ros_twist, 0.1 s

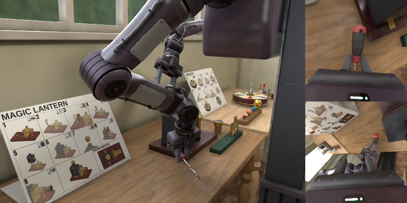R 360 -67 1100, -22 65 -72, -47 -72 -51, 56. L 234 -11 860, 16 -24 -96, -46 -88 14, 27. Base. Camera -179 750 1292, 57 -78 -25, -81 -59 2

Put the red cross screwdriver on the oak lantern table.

right_twist: {linear: {x: 0.000, y: 0.000, z: 0.000}, angular: {x: 0.00, y: 0.00, z: 0.00}}
right_gripper: {position: 0.056}
left_twist: {linear: {x: 0.188, y: -0.032, z: -0.006}, angular: {x: 0.33, y: 0.32, z: 1.06}}
left_gripper: {position: 0.000}
cmd_vel: {linear: {x: 0.000, y: 0.000}, angular: {z: 0.00}}
